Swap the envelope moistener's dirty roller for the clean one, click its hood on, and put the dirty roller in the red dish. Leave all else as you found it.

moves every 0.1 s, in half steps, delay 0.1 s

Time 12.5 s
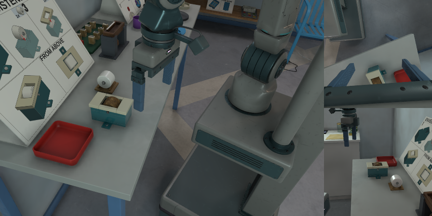C540 R501587363500600500448500414110e571502409

hold
R492500506500498500500
R480500514500494500475
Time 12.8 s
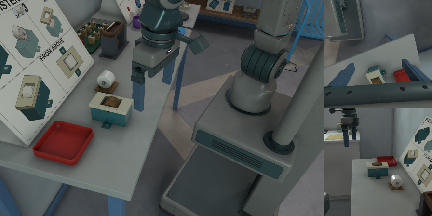C540 R500587363500600500449500414110e570502409

R465502529500490500500
R453506539500486500500
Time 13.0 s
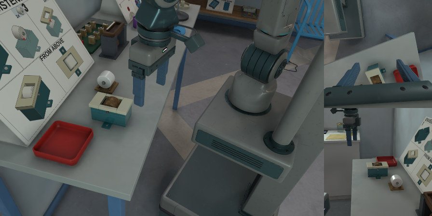C540 R497587366500600500452500412085e569503409

R441510547500482500500
R433514554500480500500
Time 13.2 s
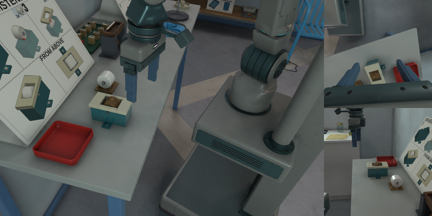C540 R491588370500600500457500409085e566503408

R431522556500480500500
R433532554500480500500
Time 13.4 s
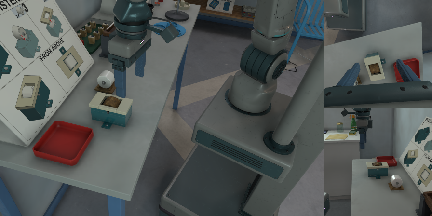C540 R483590376500600500464500407085e561505408

R443540545500482500500
R457546533500486500500
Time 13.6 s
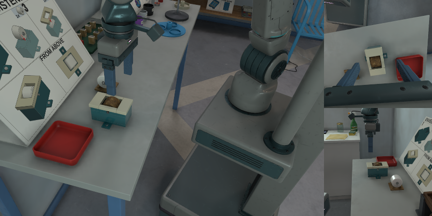C540 R477594381500600500471500404085e556507407

R474542521
R488534510500498502500
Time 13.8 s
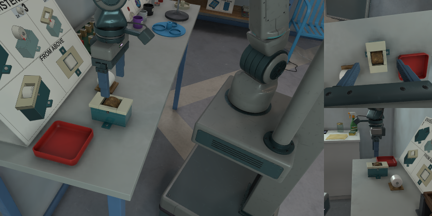C540 R474599384501600500474500403085e552508406

R498520504
R500508500
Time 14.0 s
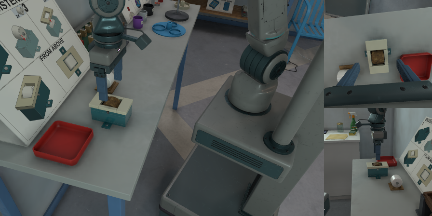C540 R474601384500600500474500403085e551509406

hold
hold
